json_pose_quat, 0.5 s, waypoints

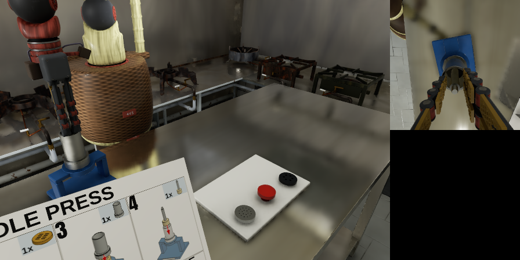R 498 -287 219, 0 0 -100, 99 13 0, 30. Base. Camera 1156 -380 518, -70 53 -48, 61 79 -1
{"arm": {"position": [0.498, -0.287, 0.219], "rotation": [0.000, -0.661, -0.751, 0.001], "gripper": 0.030}, "base": [0.000, 0.000, 0.000]}

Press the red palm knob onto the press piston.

{"arm": {"position": [0.503, -0.280, 0.268], "rotation": [0.002, -0.591, -0.807, 0.001]}}
